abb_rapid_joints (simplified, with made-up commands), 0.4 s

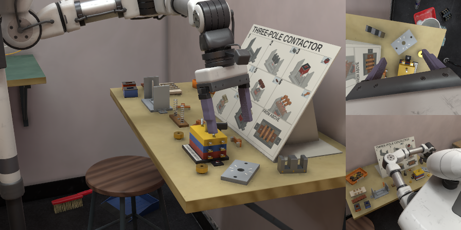R joints 20 101 93 93 86 73 -24, 463 -561 107, 2 -27 -96, -100 -1 -2, 96. Torso joints 586. Base. Camera -183 -1173 424, 59 74 -32, 78 -63 0
MoveAbsJ [19.9,101.2,92.7,92.5,86.1,72.8,-23.7], v10, fine, tool0;
g_MoveTo 95.8;
Set_torso [585.8];
Set_base [0.0,0.0,0.0];

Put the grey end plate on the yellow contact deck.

MoveAbsJ [25.7,99.1,99.8,90.5,97.2,67.3,-52.8], v200, fine, tool0;
g_MoveTo 105.0;
Set_base [0.0,0.1,0.0];
